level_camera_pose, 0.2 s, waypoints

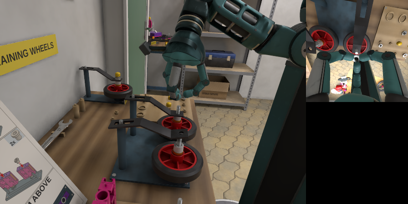R 77 205 460, 0 100 -1, 46 1 89, 16, tips 0 -17 137, 13 7 136, -14 8 136. Base. Camera 329, 2 43 90, 100 -4 0
R519551365500600499546501589016t500500500i500500500m500500500 B500500500

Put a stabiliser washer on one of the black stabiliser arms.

R519551365500600499546501589001t500502498i496497497m504496497
